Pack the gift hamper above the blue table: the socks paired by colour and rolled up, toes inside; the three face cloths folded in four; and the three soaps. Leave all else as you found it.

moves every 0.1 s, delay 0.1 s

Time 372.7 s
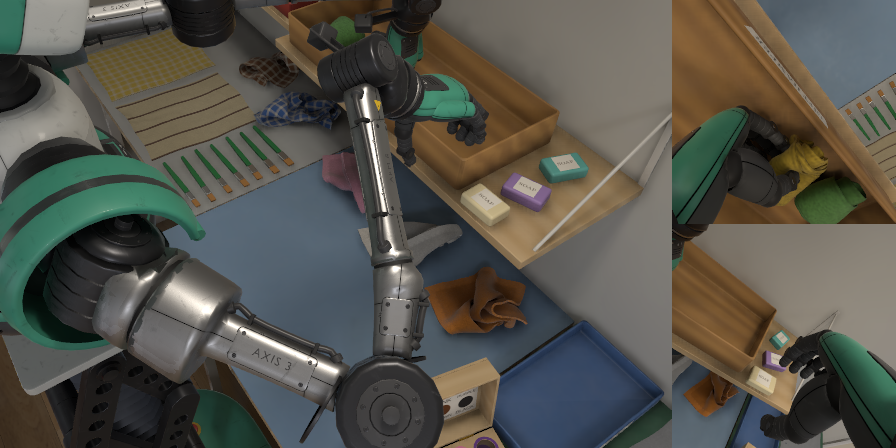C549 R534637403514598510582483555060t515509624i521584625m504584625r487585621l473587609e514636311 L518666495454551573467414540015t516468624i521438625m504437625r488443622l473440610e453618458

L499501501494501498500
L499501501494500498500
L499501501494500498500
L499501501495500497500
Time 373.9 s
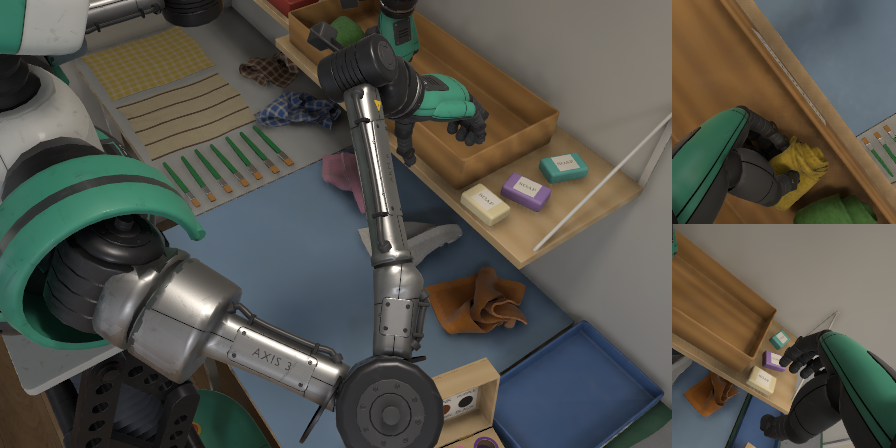C549 R534637403514598510582483555060t515509624i521584625m504584625r487585621l473587609e514636311 L517668496462571559459430558015t516467624i521438625m504437625r488443622l473440610e447618470

L499502501497500498500
hold
hold
hold
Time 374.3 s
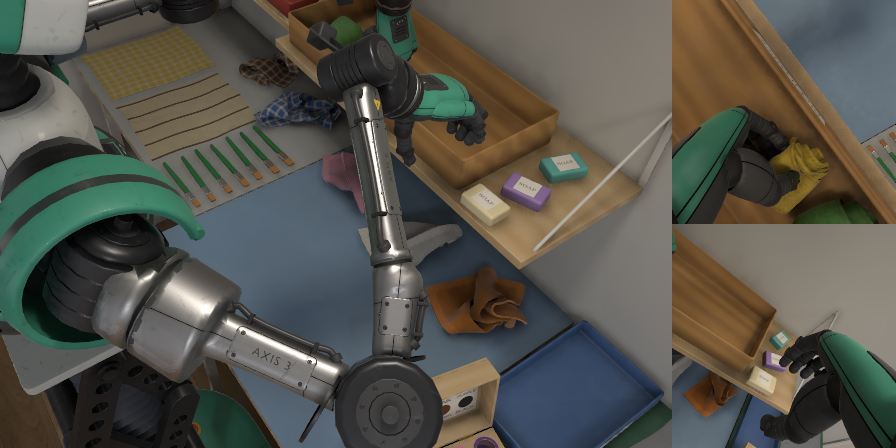C549 R534637403514598510582483555060t515509624i521584625m504584625r487585621l473587609e514636311 L517668496464574556457433561015t516467624i521438625m504437625r488443622l473440610e446619472

hold
hold
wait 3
L500500500496500499500
L500499500492500498500t500496499i500502499m500501500r500499500l500499500
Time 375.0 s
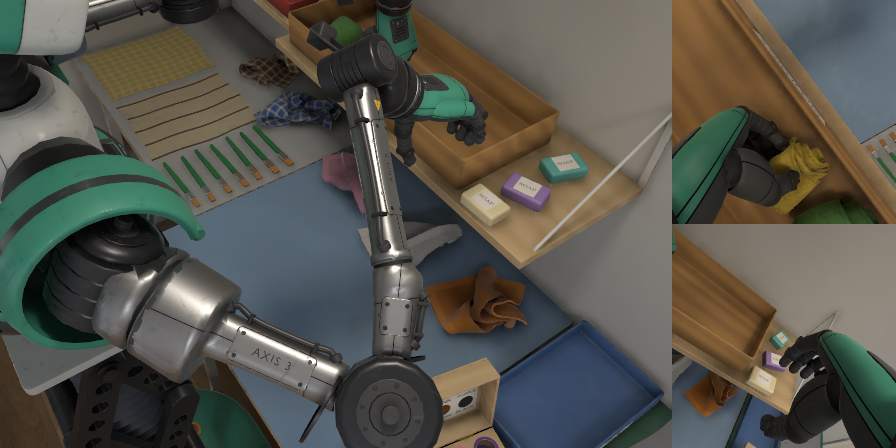C549 R534637403514598510582483555060t515509624i521584625m504584625r487585621l473587609e514636311 L517668496464576555457434562015t516467624i521438625m504437625r488443622l473440610e446619471

L500499500492500497500t500501500i500498500m500498500r500494500l500495500
L500499500493500496500t499504500i500497500m500497500r500492500l500493500
L500500499494500496500t499508500i500493500m500493500r500490500l501492500
L500499499495500496500t500505500i500496500m500497500r500495500l500495500
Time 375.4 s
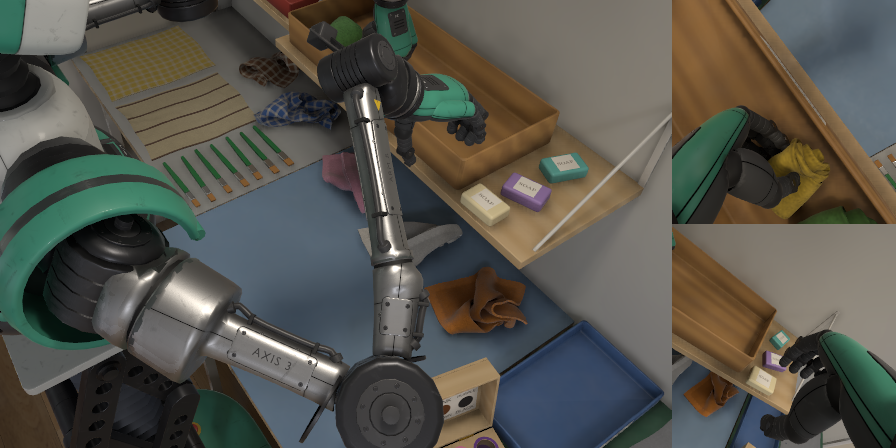C549 R534637403514598510582483555060t515509624i521584625m504584625r487585621l473587609e514636311 L518668495468583546454444569024t515472624i521434625m504433625r488435622l473433610e444619474

L500499499496500497500t500509500i500493500m500494500r500492500l500492500
L501499499496500498500t500506500i500497500m500498500r500496500l499495500
L501499499497500498500t500509500i500495500m500495500r500494500l500493499
L501499498497500498500m500497500l500496499
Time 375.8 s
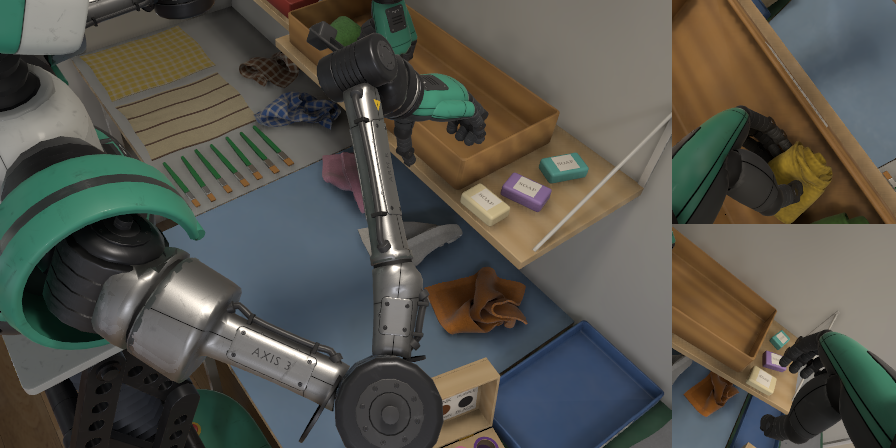C549 R534637403514598510582483555060t515509624i521584625m504584625r487585621l473587609e514636311 L518668494471586542452449571038t514481624i521428625m504428625r488428622l472426609e443620476

L501499498t501507500i500495500m500495500r500495500l500495500
L501499498498500499500
L501498498498500498500t501503500i500495500m500495500r500495500l500496500
L501498499498500498500t500500501l500496500
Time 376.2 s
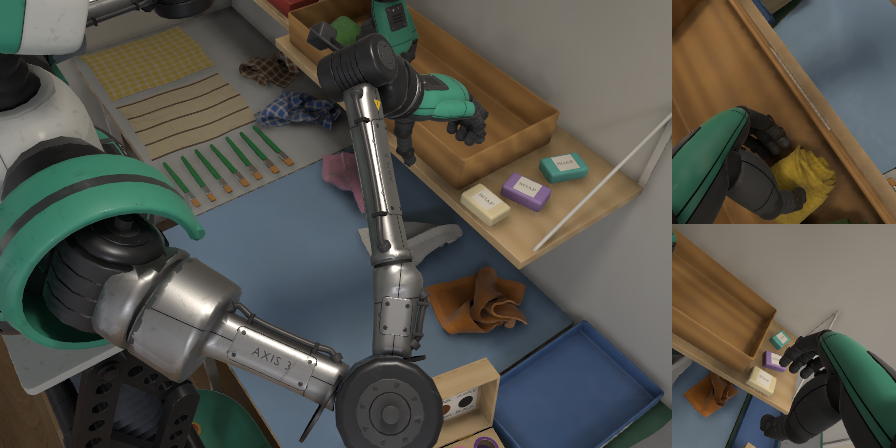C549 R534637403514598510582483555060t515509624i521584625m504584625r487585621l473587609e514636311 L518668494473588540451452573049t515488624i521423625m504423625r488423622l472421609e442620476

L501497499498500499500i500496500m500496500r500496500l500496500
L500495499498500499500t499500500i500497500m500497500r500497500l500497500
L500493499t500501500
L500492499499500499500l500499500
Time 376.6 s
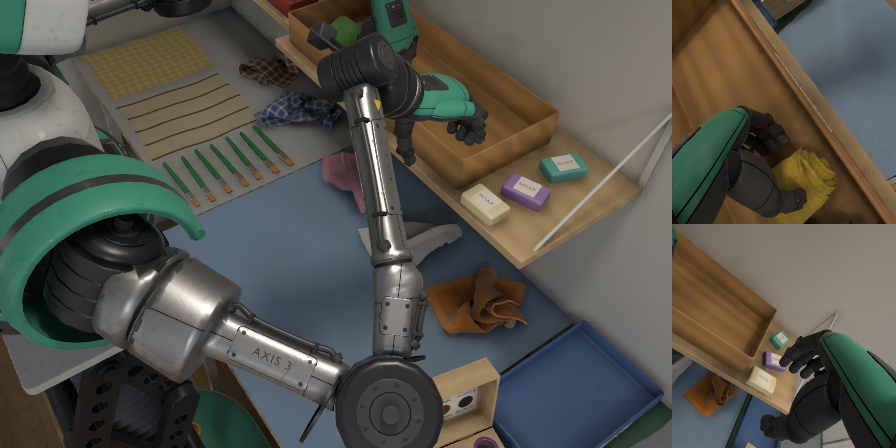C549 R534637403514598510582483555060t515509624i521584625m504584625r487585621l473587609e514636311 L519666493475589537450455574055t515488624i521419625m504418625r488418622l472416609e442619477

L500492499498500499500
L500492500498500499500
L500493500498500499500
L500493500497500498500
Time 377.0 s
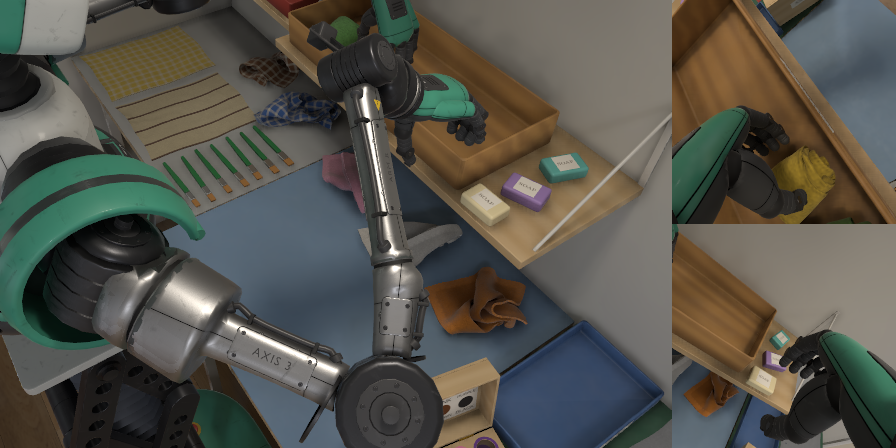C549 R534637403514598510582483555060t515509624i521584625m504584625r487585621l473587609e514636311 L519663493476591535449458575056t515489625i521418625m504418625r488418622l472415609e441618477

L499493501497500498500
L499493501498500498500
hold
hold
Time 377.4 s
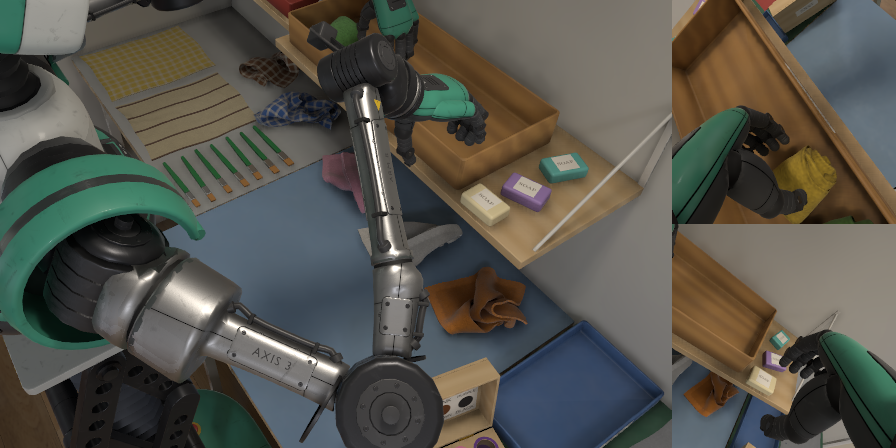C549 R534637403514598510582483555060t515509624i521584625m504584625r487585621l473587609e514636311 L519660493479592532448462576056t515489625i521418625m504418625r488418622l472415609e440618478

L500500499
hold
L500498500
R499500499 L500493500
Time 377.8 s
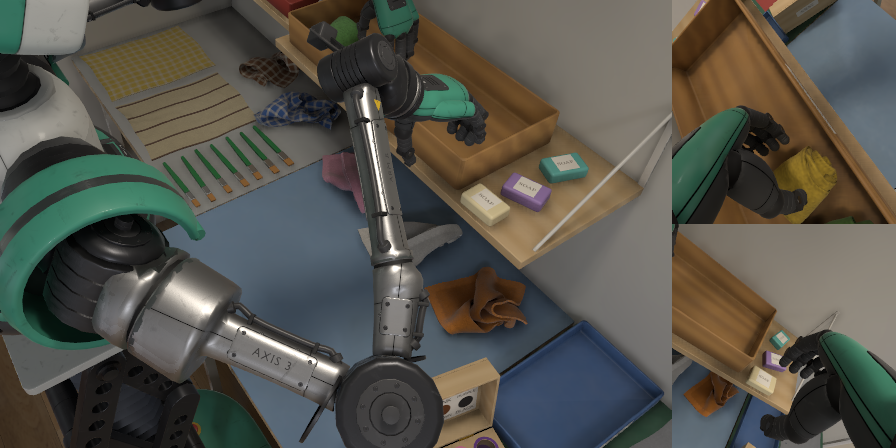C549 R534637403514598510582483555060t515509624i521584625m504584625r487585621l473587609e514636311 L519660493479592532448462576056t515489625i521418625m504418625r488418622l472415609e440618478

R498500499 L499486499
R497500497 L498478498
R495501496 L497473498
R494502495 L496475496e497485501
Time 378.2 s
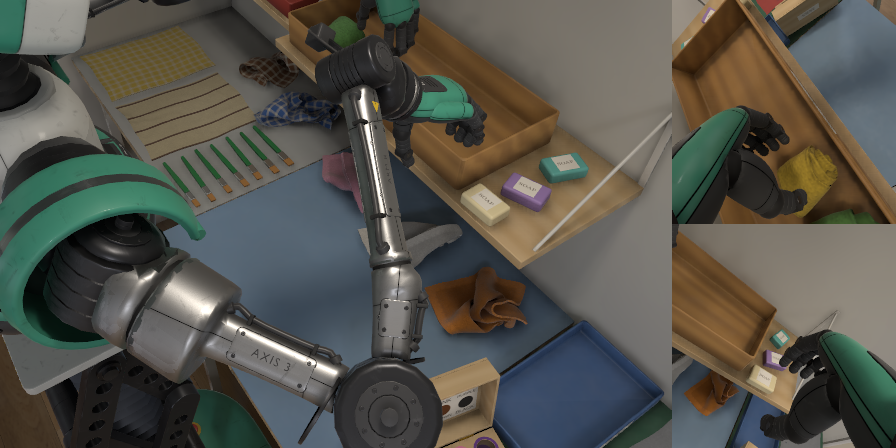C549 R533637402514598510582483555060t515509624i521584625m504584625r487585621l473587609e513636310 L519652492479592532448462577056t515489625i521418625m504418625r488418622l472415609e441614478

R494503495500499500500 L494480495499499500500e494489505
R493504494500496500500 L490486494497497498500
R491506493500491500500 L485492493495494496500
R490507492500488500500 L478495490493492495500
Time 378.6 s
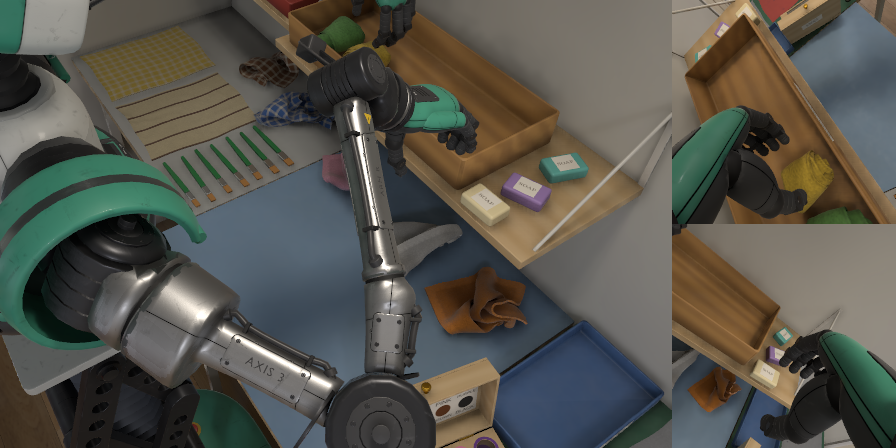C549 R531639399514598511578483560060t515509624i521584625m504584625r487585621l473587609e511636304 L515646489480594528444466575056t515489625i521418625m504418625r488418622l472415609e434613484

R489508491500487500500 L472495487492491495500
R488510490500487500500 L468497484491490494500
R489511490500487501500 L467498482491490494500
R490513491500486501500 L468500481493491495500
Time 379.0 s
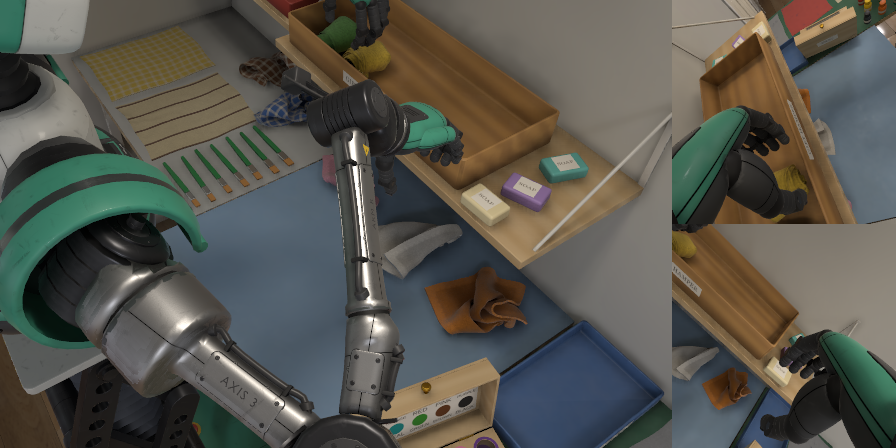C549 R526643396512598513565482574060t515509624i521584625m504584625r487585621l473587609e503630291 L503644483486598515432479570056t515489625i521418625m504418625r488418622l472415609e417619496

R491514492500486500500 L471503480494492495500e460508515
R491516492501487500500 L471509478495492496500
R492518493501487500500 L468514476496492496500
R492520493501487500500 L467518476496492496500
